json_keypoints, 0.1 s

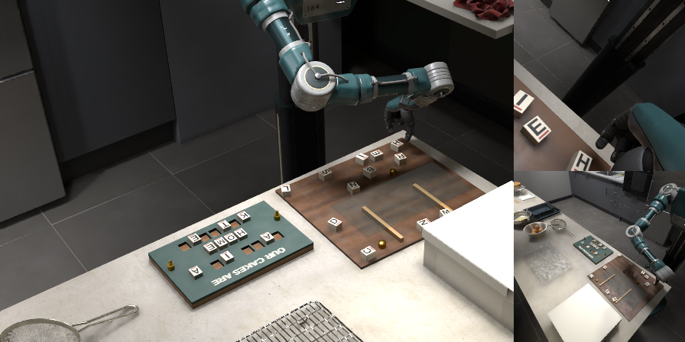R 277 154 58, 1 0 -100, -92 -40 0, 25, tips 15 19 125, 15 74 126, 7 44 74, -10 40 66, -21 39 59. Base. Camera 1990 -693 1268, -80 21 -57, 30 95 -7
{"arm": {"points": [276.7, 154.6, 178.3, 298.2, 163.3, 58.4, 256.6, 145.4, 58.2], "thumb": [15.0, 18.9, 124.5], "index": [15.1, 74.5, 125.5], "middle": [6.7, 43.7, 74.3], "ring": [-9.9, 40.5, 66.0], "little": [-21.4, 39.1, 59.3]}, "base": [0.0, 0.0, 0.000]}

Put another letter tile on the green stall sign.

{"arm": {"points": [276.3, 151.5, 162.1, 297.7, 160.3, 42.2, 256.2, 142.4, 42.0], "thumb": [15.2, 19.0, 124.6], "middle": [6.6, 43.8, 74.5], "little": [-20.7, 39.2, 58.9]}, "base": [-0.2, -0.1, 0.000]}
